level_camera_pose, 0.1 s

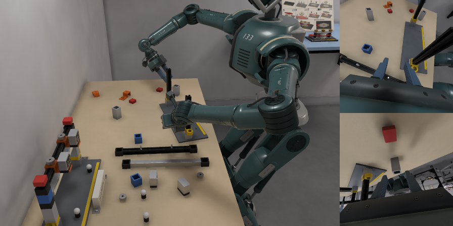R -15 642 1456, 59 76 -27, 41 0 91, 48. L 4 621 971, -19 67 72, 97 0 26, 44. Base. Camera 734, -1 51 86, 100 1 0
R496660614559576473541500591048 L501655493481567572597500526044 B500500500

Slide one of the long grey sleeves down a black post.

L488652500481567572597500526044
